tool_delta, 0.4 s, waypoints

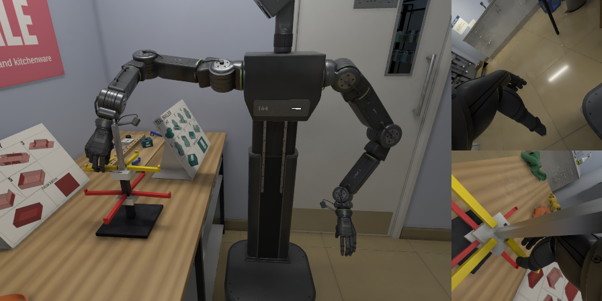R -387 369 759, -25 94 23, -10 22 -97, 23, tips 13 21 104, 19 57 105, 5 57 106, -8 34 56, -18 33 50. L 456 798 867, 0 100 0, 9 0 100, 81, tips 13 10 103, 18 -89 104, 3 -90 105, -11 -90 102, -24 -88 86. Base. Camera 1386, -1 39 92, 100 2 0

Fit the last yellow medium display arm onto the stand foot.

R493493466505501505499t500500500i500499500m500500500r500500500l500500500 L500500500t500500500 B500500500
